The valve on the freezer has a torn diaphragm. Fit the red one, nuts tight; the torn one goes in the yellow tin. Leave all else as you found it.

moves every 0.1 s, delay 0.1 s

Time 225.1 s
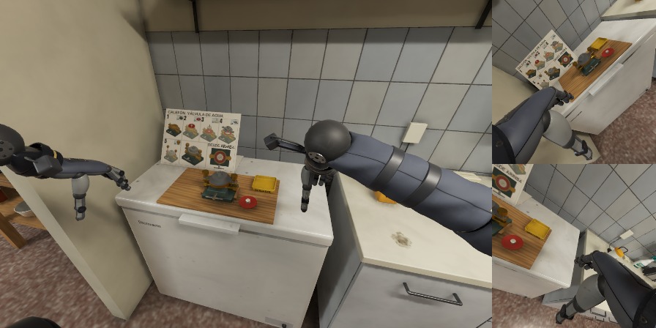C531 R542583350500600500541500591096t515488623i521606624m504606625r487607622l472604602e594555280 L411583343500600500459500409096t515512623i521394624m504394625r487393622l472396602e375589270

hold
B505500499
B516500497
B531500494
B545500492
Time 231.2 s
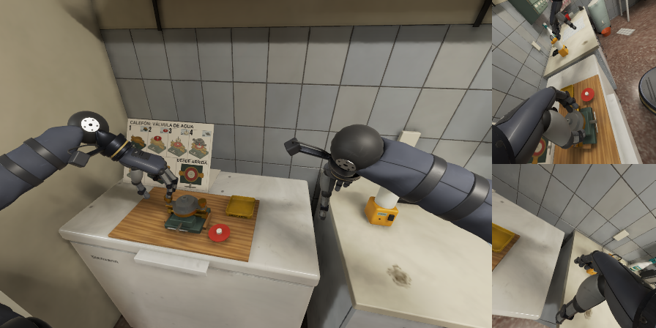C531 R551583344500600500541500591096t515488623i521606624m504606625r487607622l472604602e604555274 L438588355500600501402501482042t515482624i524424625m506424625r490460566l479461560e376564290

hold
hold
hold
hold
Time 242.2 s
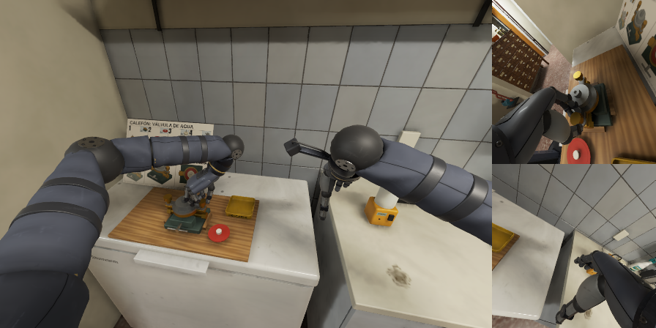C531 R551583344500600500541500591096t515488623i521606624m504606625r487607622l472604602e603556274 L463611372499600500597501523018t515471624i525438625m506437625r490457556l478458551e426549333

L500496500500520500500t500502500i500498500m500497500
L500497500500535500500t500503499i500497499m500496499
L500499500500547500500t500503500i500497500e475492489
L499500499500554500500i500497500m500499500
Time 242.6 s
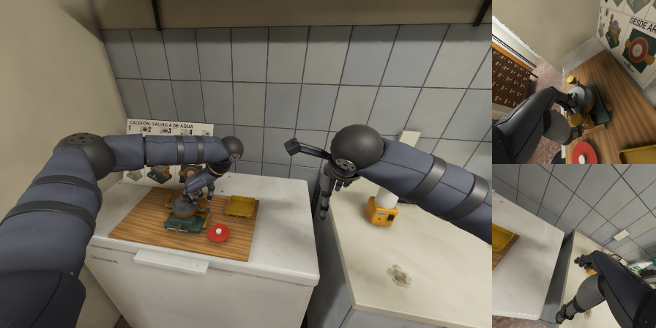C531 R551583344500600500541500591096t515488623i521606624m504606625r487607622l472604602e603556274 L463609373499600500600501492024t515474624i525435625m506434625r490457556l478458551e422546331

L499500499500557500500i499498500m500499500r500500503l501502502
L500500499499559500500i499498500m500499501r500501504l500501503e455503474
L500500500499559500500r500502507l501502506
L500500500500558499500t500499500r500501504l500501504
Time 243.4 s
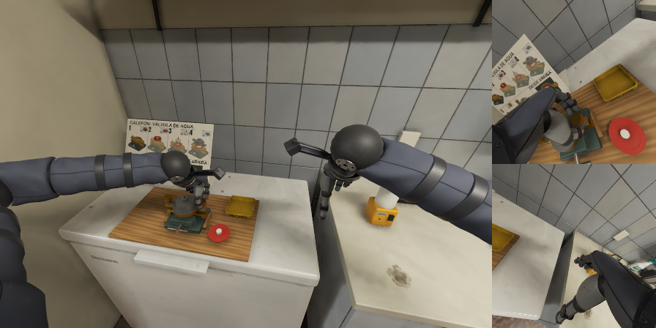C531 R551583344500600500541500591096t515488623i521606624m504606625r487607622l472604602e603556274 L464609372499600500483499401029t515475624i524431625m506431625r490459564l478461557e390550309

L499500501500540499500l501500501
L499500501500539499500r500501501
L500500501500538499500l501500501
L500499501500538500500
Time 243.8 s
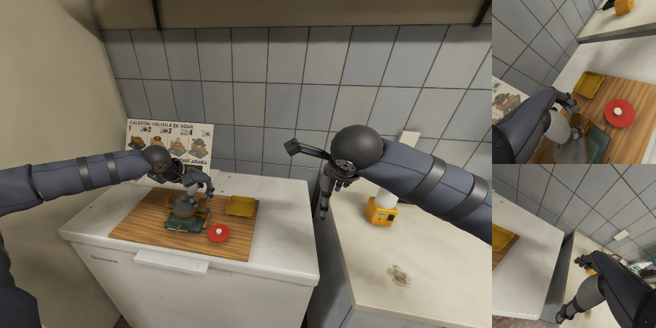C531 R551583344500600500541500591096t515488623i521606624m504606625r487607622l472604602e603556274 L463610372499600500430499429029t515475624i524431625m506431625r490459566l479461559e385554305

L500499501500539500500l500500501
L500500500500541500500e514508518
L500500499500548500500
L500501499500556500500
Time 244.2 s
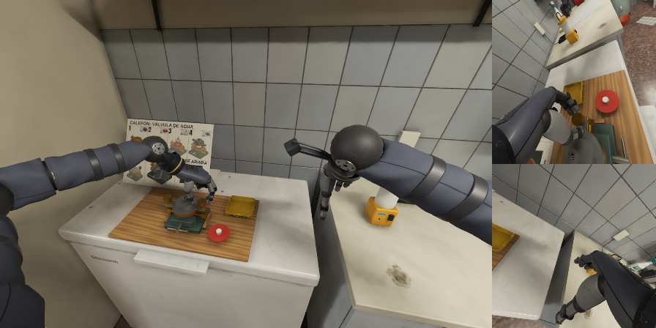C531 R551584344500600500541500591096t515488623i521606624m504606625r487607622l472604602e603556274 L463609373499600500402499479029t515475624i524431625m506431625r490460566l479461560e389555310

L501500501500559500500
L502500500500558500500
L501500499500549500500
Re499500500 L500500499500536501500e532496519
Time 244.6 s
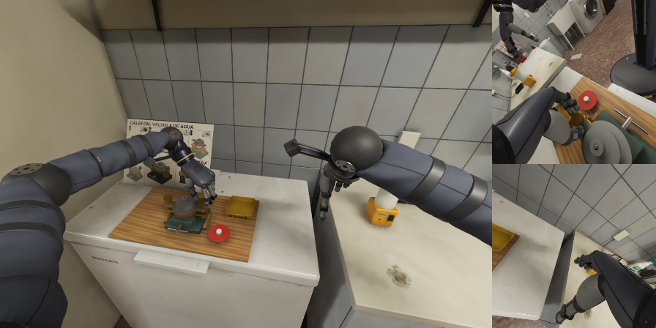C531 R551584344500600500541500591096t515488623i521606624m504606625r487607622l472604602e603556273 L463610372500600500419500558029t515475624i524431625m506431625r490460566l479461560e405558323

L499500500500520501500
L499499500500507501500
hold
hold
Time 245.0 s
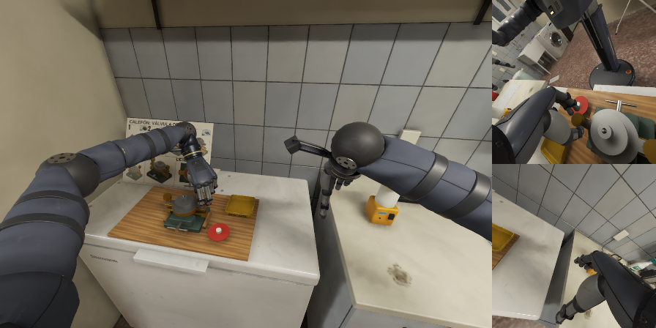C531 R551582344500600500541500591096t515488623i521606624m504606625r487607622l472604602e603555274 L463609372500600500443500582029t515475624i524431625m506431625r490460566l479461560e414555328

L500502500t500496500i499505500m501504500
L500503500t500495500m501505500
L500502500t500495500i500506500m500505500
Lt500501500i500506500m500506500
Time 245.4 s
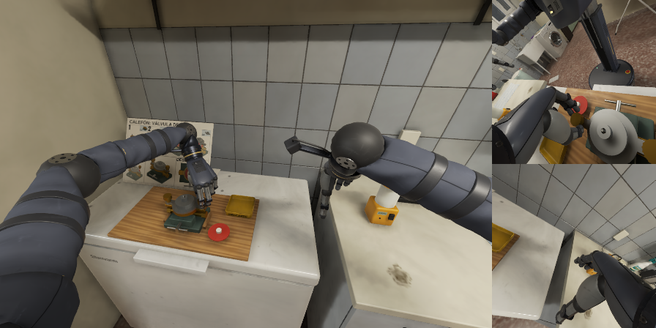C531 R551582344500600500541500591096t515488623i521606624m504606625r487607622l472604602e603555274 L463609372500600500443500582024t515473625i524435626m507434626r490460566l479461560e414556328

Lt500496499i500502499m500502499
L500501500500499500500t501488497i499504498m500505498r500500498l500500498
L500501501500490500500t502479494i499507497m499507496r500500497
L500500500500479500500t502478493i498509497m499509496l501500497
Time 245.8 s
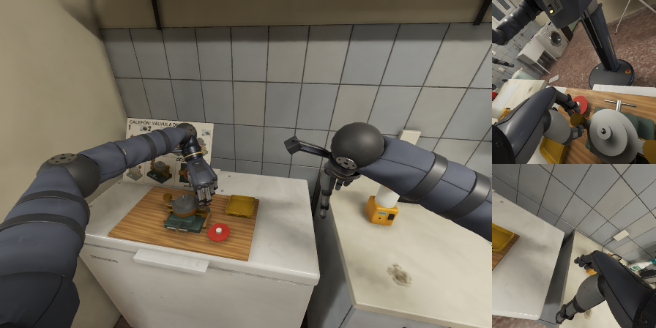C531 R551582344500600500541500591096t515488623i521606624m504606625r487607622l472604602e603555274 L463610372500600500443500582021t515473624i524437625m507436625r490460566l479461559e414556328

L500500499501465500500i498510497r500500497
L500500500501453500500r500500497l501499498e461499475
L500500500500446500500l501500498
L500500500500444500500t502481494r500500497l500500498
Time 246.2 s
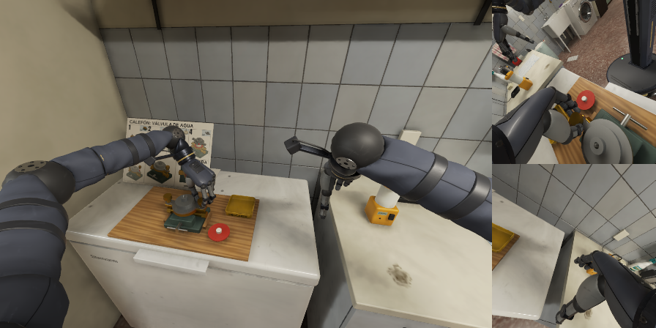C531 R551583344500600500541500591096t515488623i521606624m504606625r487607622l472604602e603555274 L463610372499600500411499546019t515471624i524437625m506437625r490460562l479460556e402557321

L500500500501448499500
L500500500501454499500r500499497l500500498
L500500500500457499500e484497480
L500500500500459500500r500499498l500499498
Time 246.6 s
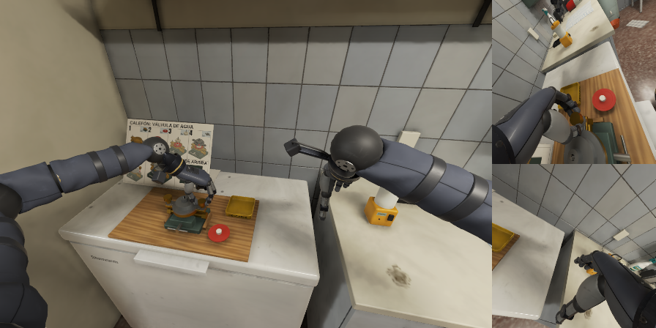C531 R551584344500600500541500591096t515488623i521606624m504606625r487607622l472604602e603556274 L463611372499600500404499471019t515471624i524437625m506436625r490460559l479460554e388557309

L500500500500460500500
L500500500500460500500
L500500500500460500500r499499499l500499499
L500500500500459500500
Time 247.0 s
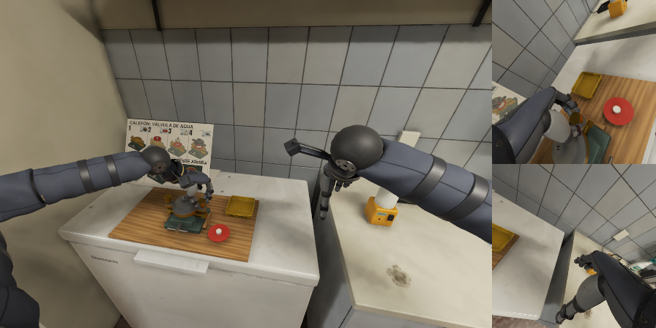C531 R551584344500600500541500591096t515488623i521606624m504606625r487607622l472604602e603555274 L463611372499600500437500422019t514470624i524437625m506436625r490459557l478459552e385556305

L500500500500456500500
L500500500500452500500m500510496r500498499
L500500500500447500500e530491530
L500500500500443501500
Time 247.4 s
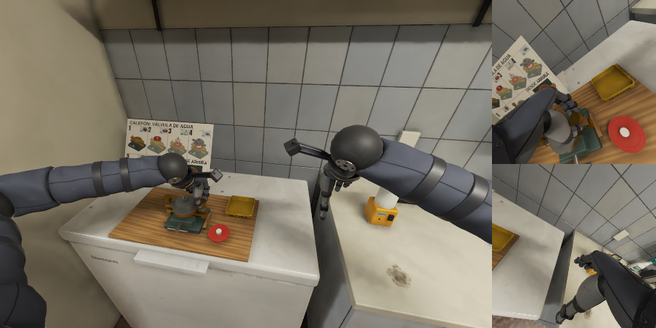C531 R551583344500600500541500591096t515488623i521606624m504606625r487607622l472604602e603555274 L463611372500600500496500400019t514470624i524437625m506436625r490458556l478458551e390556311

L500500500500441501500
L500500500500441500500
L500500500500441500500e547491527
L500501499499441501500e546477521
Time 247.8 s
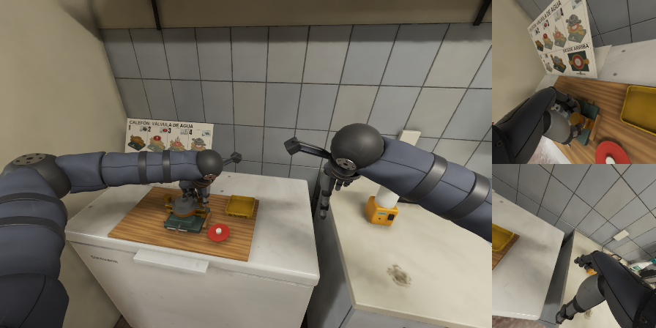C531 R551583344500600500541500591096t515488623i521606624m504606625r487607622l472604602e603555274 L463610372500600501580500440019t514470624i524437625m506436625r490457556l478458551e412551327

L500500499499443501500e544470515
L500500499500453500500e535474509
L499500499501466500500e523485505
L499500499500482500500
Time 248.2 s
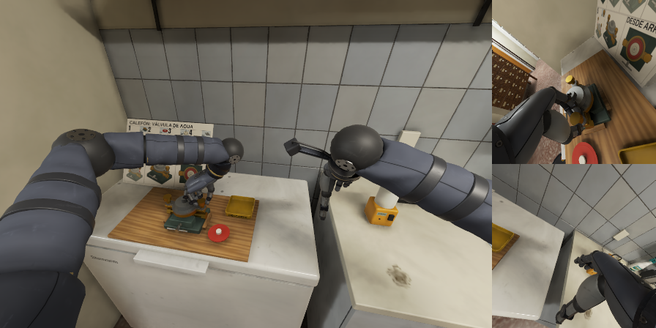C531 R551584344500600500541500591096t515488623i521606624m504606625r487607622l472604602e603555273 L463611372499600500600501506019t515470624i524437625m506436625r490457556l478458551e425543331

L500500499499494500500
hold
hold
L500499499t501486496i499508498m500507498
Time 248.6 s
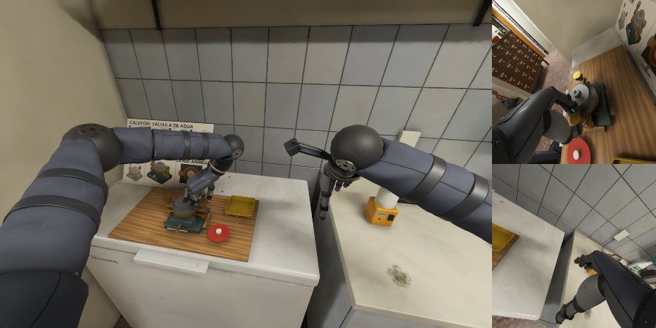C531 R551583344500600500541500591096t515488623i521606624m504606625r487607622l472604602e603555273 L463610372499600500597501522019t515471624i524437625m506437625r490457556l478458551e428542332

L500498499500502500500t500496499i500502499m500502499
L500497499500510500500t500501500i500499500m500499500
L500497499500521499500t500502500i500498500m500498500
L499497500500536499500t499503500i499497500m500497500
L499498500500548500500m500497500e474491488
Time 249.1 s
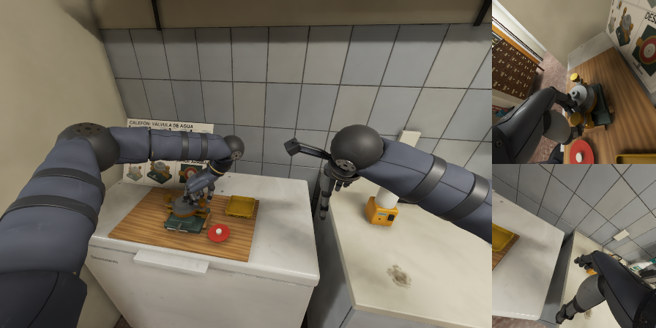C531 R551583344500600500541500591096t515488623i521606624m504606625r487607622l472604602e603555273 L463610372499600500600501507023t515473624i524435625m506435625r490457556l478458551e426541331

L500499500500554500500i500498500
L500500500500557500500t500501500
L500500499500559500500i500499500r500501502l500501503
L500500499500559499500i500499500m500499500r500502506
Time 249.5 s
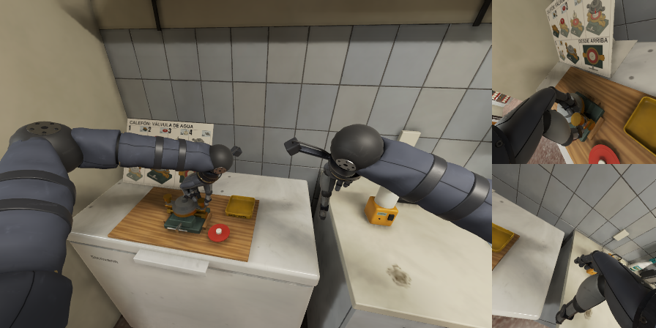C531 R551583344500600500541500591096t515488623i521606624m504606625r487607622l472604602e603555274 L463609373499600500576500436028t515475624i524432625m506432625r490457556l478458551e412539325

L500500499500557499500r500502504l501502506
L500500500500556500500r500503504
L500500500500551500500r500502504l500500503
L499499501500545499500l500500502
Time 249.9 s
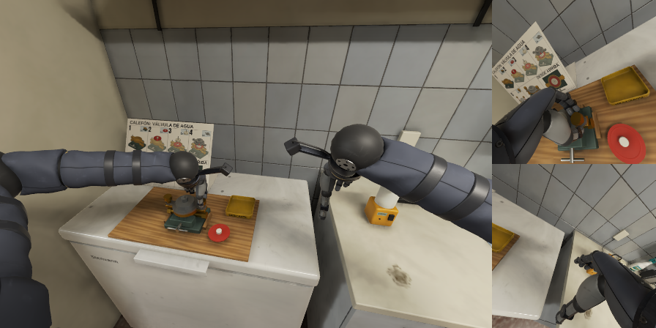C531 R551583344500600500541500591096t515488623i521606624m504606625r487607622l472604602e604555274 L464609372499600500501500400029t515475624i524431625m506431626r490459561l479461557e393547312

L499499501500542499500
L499500501500540499500r500500502
L499500501500538499500r500499501l501500501
L500500501500538500500r500499501
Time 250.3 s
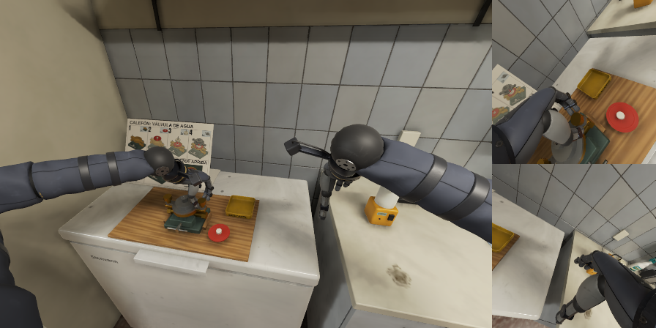C531 R551583344500600500541500591096t515488623i521606624m504606625r487607622l472604602e603555274 L463609372499600500440499420029t515475624i524431625m506431626r490461564l478461559e385552305

L500500500500539500500r500499501
L500500500500539500500e510505513
L500500500500540500500e514511518
L500500500500547500500
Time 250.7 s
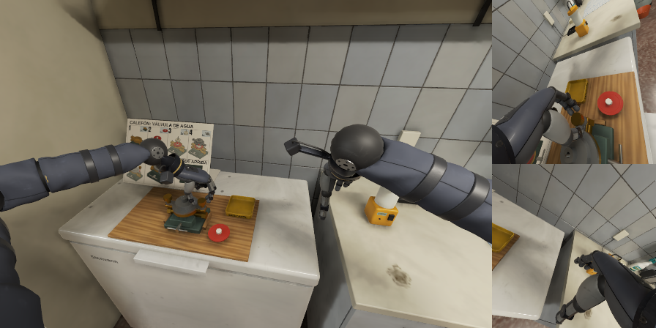C531 R551583344500600500541500591096t515488623i521606624m504606625r487607622l472604602e603555274 L463609373499600500407499464029t515475624i524431625m506431626r490460566l479461559e388553308

L500500500500553500500
L501500500500557500500
L502500500500558500500
L501500500499550500500
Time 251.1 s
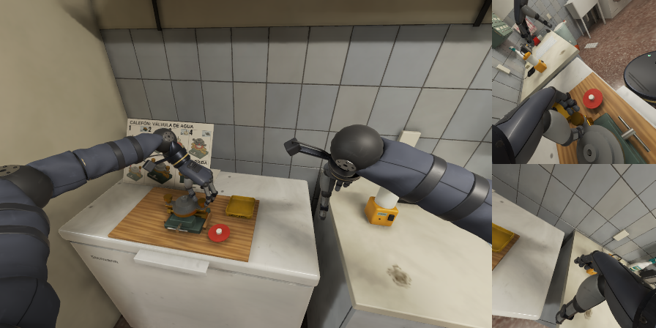C531 R551583344500600500541500591096t515488623i521606624m504606625r487607622l472604602e603555274 L463609372500600501407499538029t515475624i524431625m506431626r490460566l479461559e400556320

L500500499499538501500e534494519
L499500499500521501500
L500499500501507501500
hold
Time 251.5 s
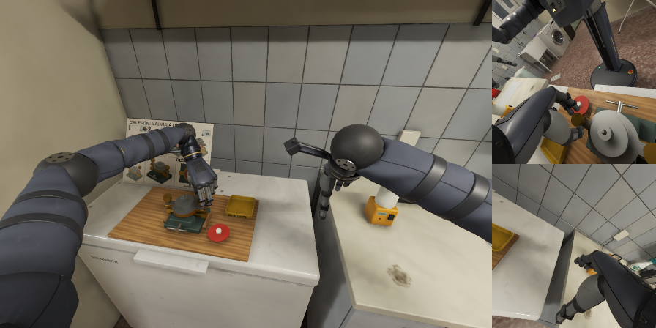C531 R551583344500600500541500591096t515488623i521606624m504606625r487607622l472604602e603555273 L463609372500600500442500581029t515475624i524431625m506431626r490460566l479461559e413555328

hold
L499502501500500500500t500497500i500503500m500504500
Lt500495500i500505500m500505500
L500502500i500505500m500505500
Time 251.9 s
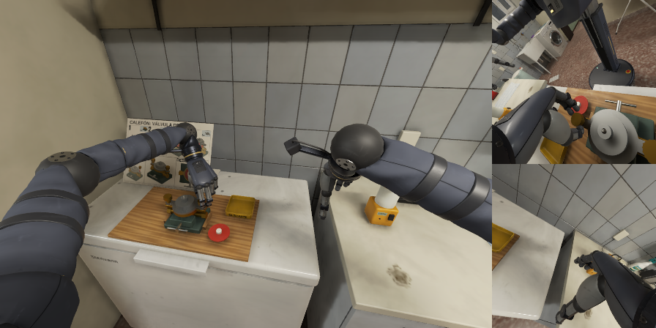C531 R551583344500600500541500591096t515488623i521606624m504606625r487607622l472604602e603555274 L463610373500600500443500582028t515475624i524432625m506432626r490460566l479461559e414555328

Lt500499500i500505500m500506500
Lt500497499i500502499m500502499
L500500500500499500500t501489497i499504498m500504497r500500498l500500498
L499500500500490500500t502481494i498507497m500507496r500500497
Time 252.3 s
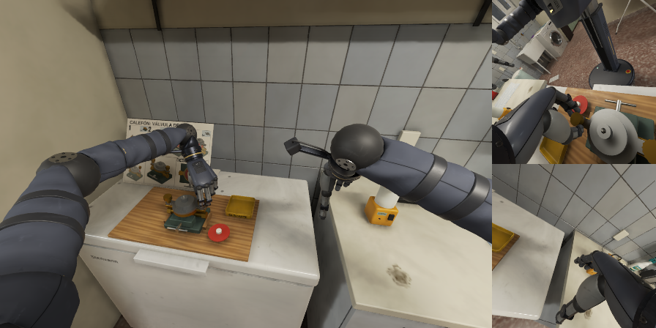C531 R551583344500600500541500591096t515488623i521606624m504606625r487607622l472604602e603555274 L463610373500600500443500582022t515473625i524436626m506437626r490460566l479461559e414555329

L500500500500479500500t502479494i498509498m500509497l500500497
L500500500500465500500t502481494r500500497
L500500499500453500500m499509497r500500497l501499498e461498474
L500500500500446500500i499509497l501499498
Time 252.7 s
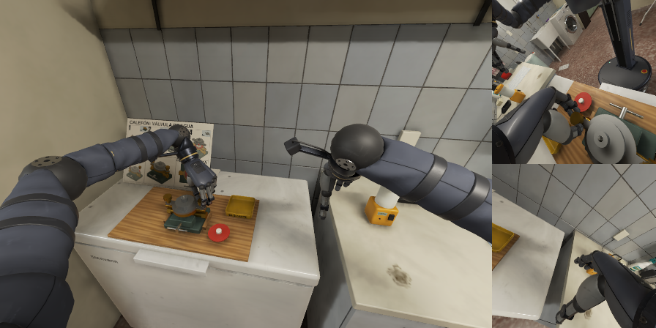C531 R551583344500600500541500591096t515488623i521606624m504606625r487607622l472604602e603555274 L463610373499600500421499561019t515471624i524436625m507436625r490460563l479460557e407556324

L500500500500444500500r500500497l501499498
L500500500501448499500
L500500500501454499500r500499497l500500498
L500500500500457500500
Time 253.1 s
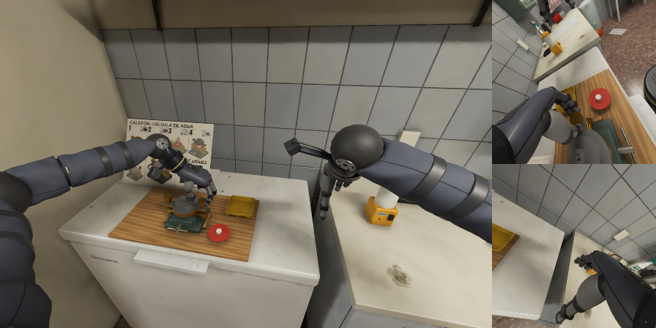C531 R551583344500600500541500591096t515488623i521606624m504606625r487607622l472604602e603555274 L463610373499600500401499487019t514471624i524437625m506437625r490460559l479459554e391556311

L500500500500460500500l500500498e489498486
L500500500500461500500
L500500500500461500500r499499499l500499498
L500500500500460500500
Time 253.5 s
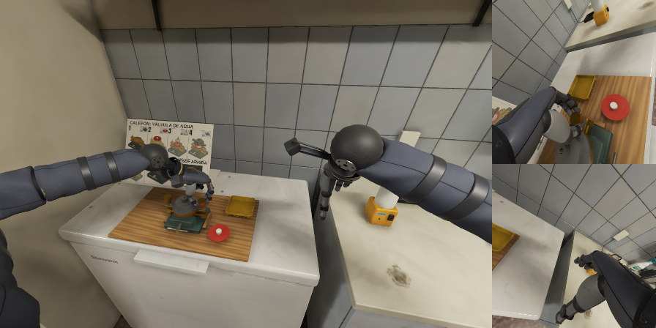C531 R551583344500600500541500591096t515488623i521606624m504606625r487607622l472604602e603555274 L463610372499600500426500433019t514471624i524436625m506436625r490459557l479459552e385556305

L500500500500459500500
L500500501500457500500t503482494r500499499
L500500501500453500500
L500500500500448500500e531489530
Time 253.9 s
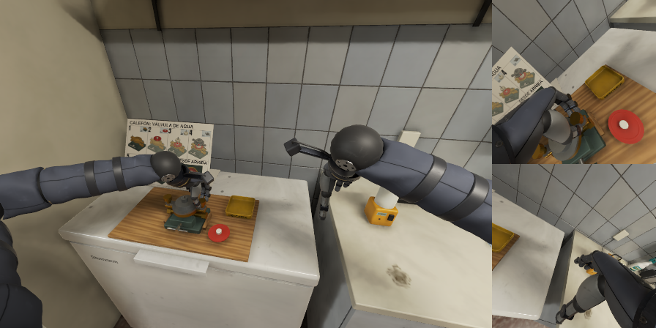C531 R551583344500600500541500591096t515488623i521606624m504606625r487607622l472604602e603555274 L463610372500600500477500403019t514470624i524436625m506437625r490458556l478458551e388555308

L500500501500444500500
L500500501500441501500
L500500501499440501500
L500500500499441500500e545495527
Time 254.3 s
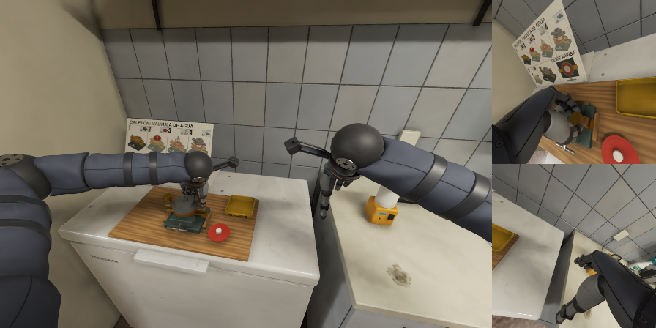C531 R551583344500600500541500591096t515488623i521606624m504606625r487607622l472604602e603555274 L463610373500600501555500416019t515471624i524437625m506437625r490458556l478458551e402551321

L500501500499441500500e545482521
L500500500499442500500e545474516
L500500500500451501500e535477509
L500500500500464500500e524488506
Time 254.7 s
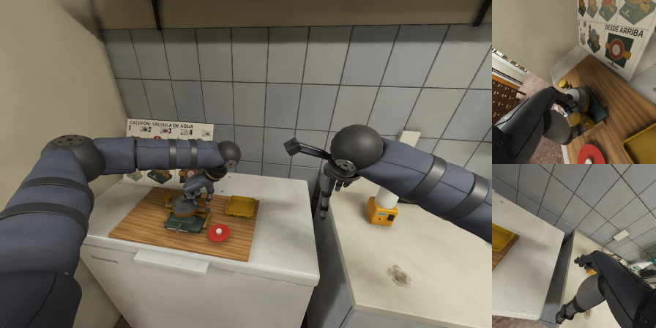C531 R551583344500600500541500591096t515488623i521606624m504606625r487607622l472604602e603555274 L463610373500600500599500488019t514471624i524437625m506437625r490458556l478458551e421545330

L499499500500480500500
hold
hold
Lt503486496i499507498m500506497r500499500
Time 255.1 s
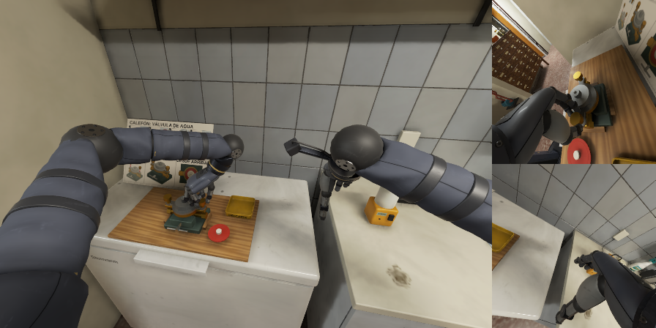C531 R551583344500600500541500591096t515488623i521606624m504606625r487607622l472604602e603555273 L463610372499600500597501522019t514471624i524437625m506437625r490458556l478458551e428542332

L500498500500502499500t501495499i499502499m500502499r500499500
L500497500500510499500t500501500i500499500m500499500r500501500
L500496500500520500500t500502500i500498500m500498500r500501500
L499497500500535500500t500503500i500497500m500497500e483491492
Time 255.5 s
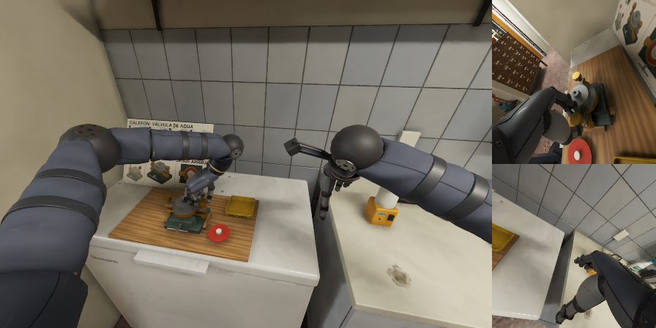C531 R551583344500600500541500591096t515488623i521606624m504606625r487607622l472604602e603555273 L463610372500600500599500516021t515472624i524436625m506436625r490457556l478458551e427542331

L500499499500547500500
L500500499500554500500
L499500500500557500500m500498500r500500501l500501501e458498479
L499500499500559500500i500499500r500502503e452510475
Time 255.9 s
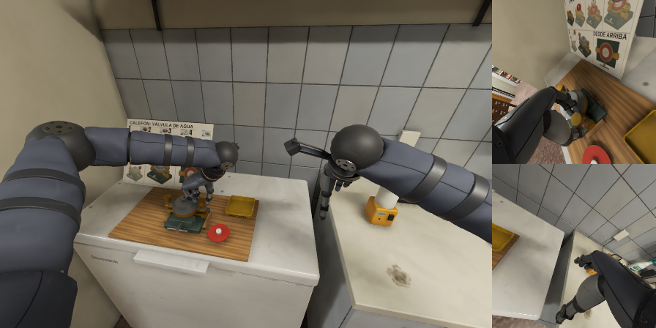C531 R551583344500600500541500591096t515488623i521606624m504606625r487607622l472604602e603555274 L463609373500600500589500454027t515475624i524433625m506433625r490458556l478458551e416539327

L500500499500559500500r500501506l500502505
L500500499500557499500r500501505
L500500500500556499500
L500500500500551499500m501500500r500500502l501500502
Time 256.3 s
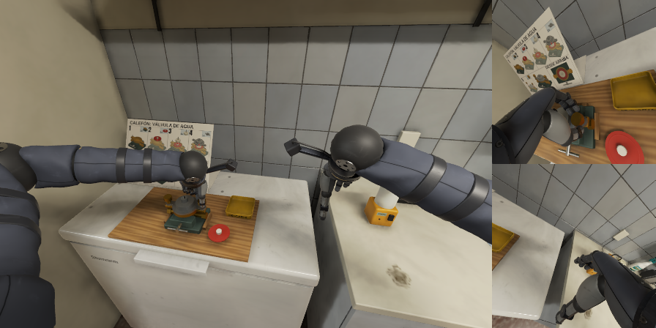C531 R551583344500600500541500591096t515488623i521606624m504606625r487607622l472604602e603555274 L463609372500600499522499402028t515475624i524432625m506432625r490460561l478461555e396545315

L500500501500545499500r500500502
L500499501500542499500r500500502l500500502
L499499501500539499500i500499500r500500502l500500502
L499500501500537499500r500500502
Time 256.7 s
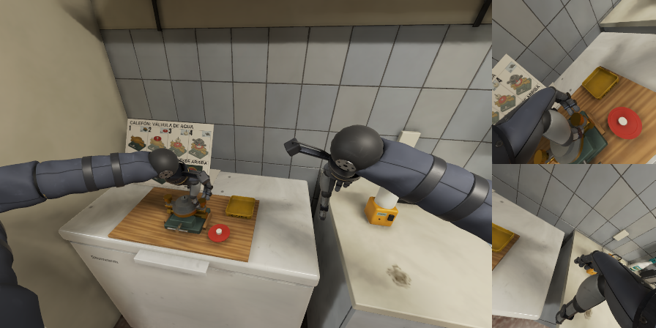C531 R551583344500600500541500591096t515488623i521606624m504606625r487607622l472604602e603555274 L464609372499600500453499412028t515475624i524432625m507432625r490460564l479461557e386551306

L499500501500537500500l500500502
L500500500501538500500
L500500500500539500500e509506512
L500500500500541500500l501500500e514511518
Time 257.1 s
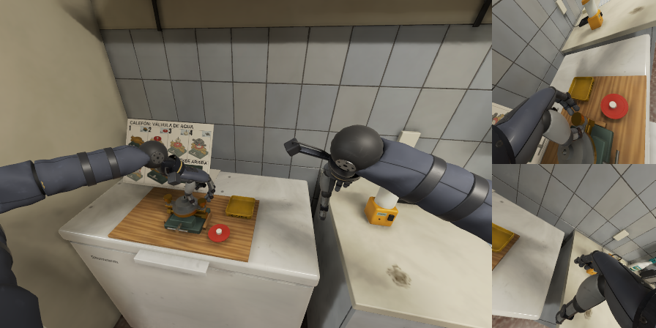C531 R551583344500600500541500591096t515488623i521606624m504606625r487607622l472604602e603555274 L463609373500600500414500450029t515475624i524431625m507432625r490460566l478461559e386553306

L500501500500547500500
L501500500500554500500
L501499500500559500500
L501500500500559500500
